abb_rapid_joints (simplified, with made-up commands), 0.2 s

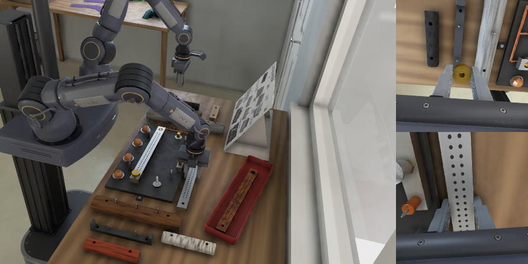R joints -5 69 11 78 -44 47 -47, 538 -59 3, 0 0 -100, 100 2 0, 33. L joints -2 19 -25 114 -16 42 -10, 379 343 161, 0 0 -100, 0 -100 0, 27. Torso joints 576. Base. Camera 686 -1027 910, -12 80 -58, 97 21 9
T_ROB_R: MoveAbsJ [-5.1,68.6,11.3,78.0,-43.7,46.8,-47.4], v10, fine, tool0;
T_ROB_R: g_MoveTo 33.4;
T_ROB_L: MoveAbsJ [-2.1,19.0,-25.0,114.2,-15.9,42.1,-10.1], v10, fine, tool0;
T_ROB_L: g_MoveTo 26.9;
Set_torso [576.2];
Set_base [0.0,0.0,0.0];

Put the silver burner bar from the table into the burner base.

T_ROB_R: MoveAbsJ [-5.3,67.1,11.7,78.6,-43.2,47.9,-47.6], v50, fine, tool0;
T_ROB_R: g_MoveTo 23.7;
T_ROB_L: g_MoveTo 0.0;
Set_base [-0.1,0.0,0.0];
